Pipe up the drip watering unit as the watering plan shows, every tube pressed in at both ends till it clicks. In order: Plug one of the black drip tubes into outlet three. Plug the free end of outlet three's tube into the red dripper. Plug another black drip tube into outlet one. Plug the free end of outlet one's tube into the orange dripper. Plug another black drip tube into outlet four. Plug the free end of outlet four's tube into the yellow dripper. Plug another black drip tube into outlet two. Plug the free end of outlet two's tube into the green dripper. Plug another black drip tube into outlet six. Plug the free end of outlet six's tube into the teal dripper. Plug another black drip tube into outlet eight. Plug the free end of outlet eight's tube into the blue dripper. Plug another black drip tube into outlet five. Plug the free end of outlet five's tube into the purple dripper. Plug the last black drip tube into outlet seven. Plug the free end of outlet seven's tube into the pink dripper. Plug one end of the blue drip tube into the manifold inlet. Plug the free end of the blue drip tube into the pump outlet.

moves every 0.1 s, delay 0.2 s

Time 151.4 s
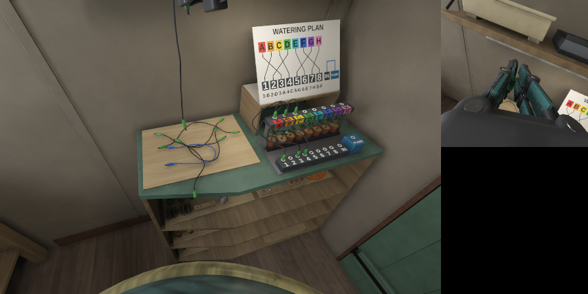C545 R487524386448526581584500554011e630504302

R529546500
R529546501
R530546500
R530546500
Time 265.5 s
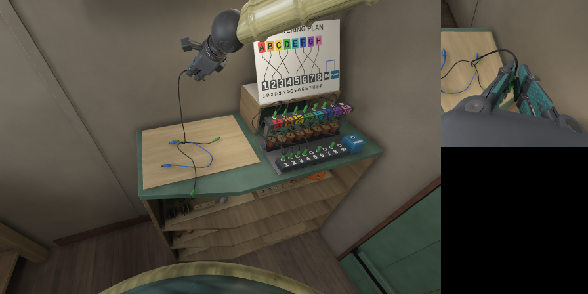C545 R480570412453564560540455580011e596488310

R497468488500509517500e519499489
R497467489500509517500e531514499
R499467490501509517500e535523505
R499467489501509518500
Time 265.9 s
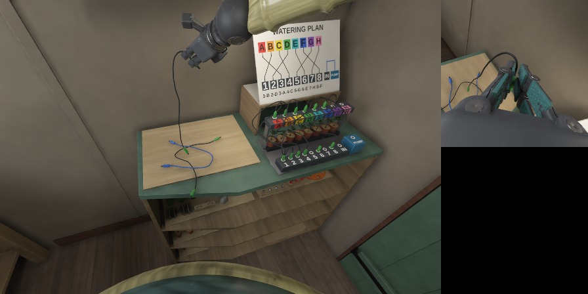C545 R479555406447551568561468572011e604486304

R498466488501509518500
R498467489500509517500
R498468490500509516500
R498473491501507514500
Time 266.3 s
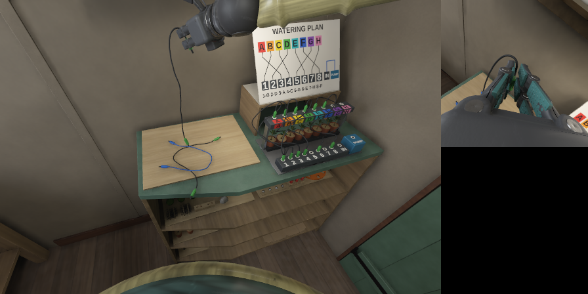C545 R479539401446535576578487561011e616496306

R498479492501505511500
R499485495500504508500
R499491497500503505500
R499496498
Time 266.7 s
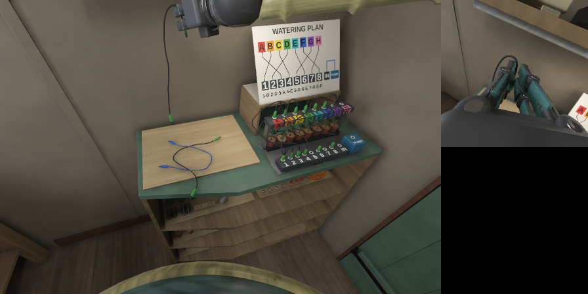C545 R478530398447527581584499555011e620500308

hold
hold
R499500500
hold
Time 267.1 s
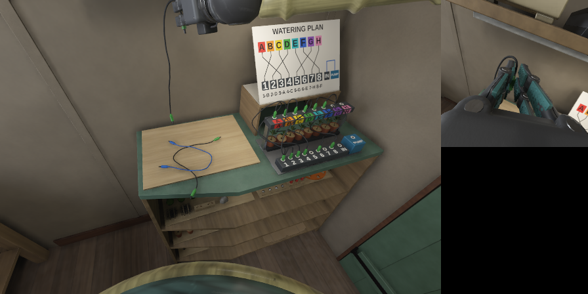C545 R478530397447526581584500554011e620501308

hold
hold
R499500500
hold
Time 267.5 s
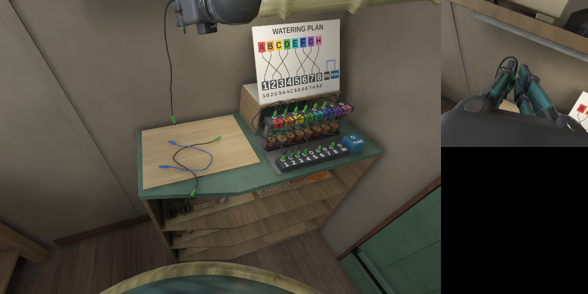C545 R478530397447526581584500554011e620501308

hold
hold
hold
hold
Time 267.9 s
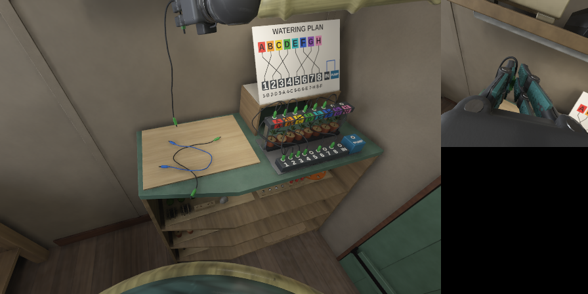C545 R478530398447526581584500554011e620501309

hold
hold
hold
hold
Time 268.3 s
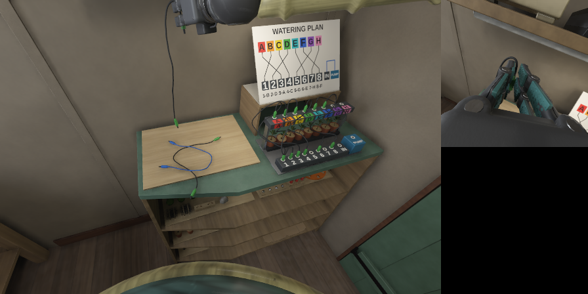C545 R478530398447526581584500554011e620501309

hold
hold
hold
hold
